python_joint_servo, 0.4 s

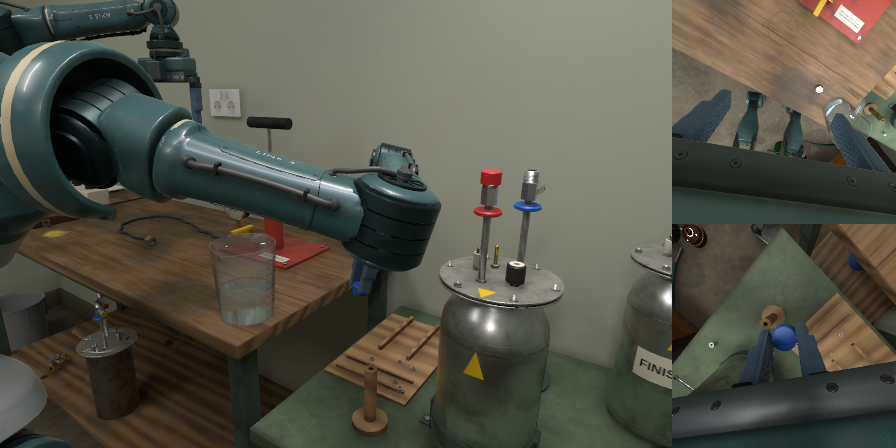R joints 21 73 -22 99 88 -100 67, 358 -425 914, -18 19 -96, 77 64 -2, 26. L joints 118 12 -97 72 -63 98 -120, 484 27 1175, 0 0 -100, 0 -100 0, 110. Torso joints 413. Base. Camera -317 -609 1231, 91 31 -29, 32 -95 0
right.servo_j([0.371, 1.282, -0.382, 1.734, 1.542, -1.744, 1.171])
right.gripper.move(0.026)
left.servo_j([2.068, 0.212, -1.691, 1.259, -1.104, 1.709, -2.091])
left.gripper.move(0.110)
torso.move(0.413)
base.move(0.000, 0.000, 0.000)

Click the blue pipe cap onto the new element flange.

right.servo_j([0.340, 1.479, -0.250, 1.753, 1.758, -1.737, 1.433])
right.gripper.move(0.000)
